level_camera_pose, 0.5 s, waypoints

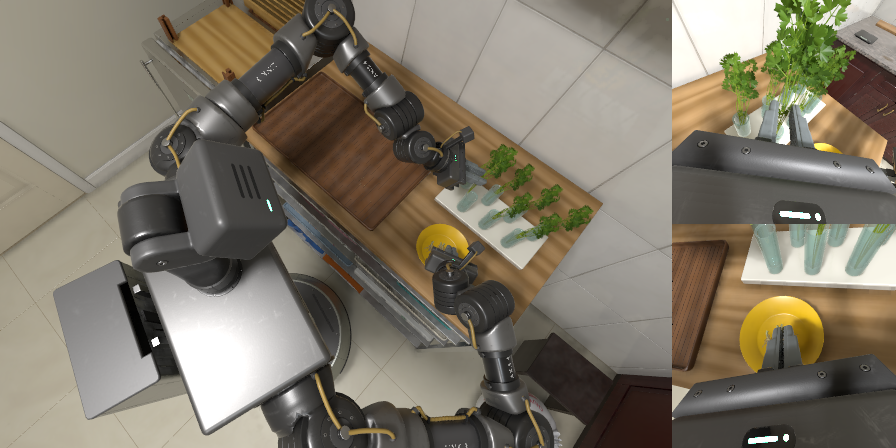R 304 843 252, 30 72 63, 90 0 -43, 3. L 361 730 410, 88 46 -10, -11 0 -99, 16. Base. Camera 919, 0 93 36, 100 0 0
R576711313530572563590500457003 L590682353588546490489500401016 B500500500

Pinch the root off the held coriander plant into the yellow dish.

R576711313530572563590500456006 L593683352591539484482500402015 B500500499
